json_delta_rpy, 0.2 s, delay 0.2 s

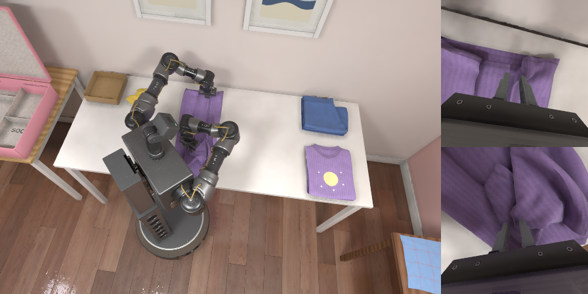R 276 114 845, 0 1 -100, 37 -93 0, 22. L 614 402 836, 28 30 -91, 73 -69 0, 22. Base. Camera -94 -614 2344, 31 37 -88, 81 -59 4

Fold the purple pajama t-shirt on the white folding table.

{"right": {"position": {"x": 8.9, "y": -2.4, "z": 17.2}, "rotation": {"roll": 0.2, "pitch": -0.3, "yaw": -1.2}}, "left": {"position": {"x": -4.0, "y": -1.2, "z": 17.0}, "rotation": {"roll": -0.7, "pitch": 0.5, "yaw": -0.1}}}
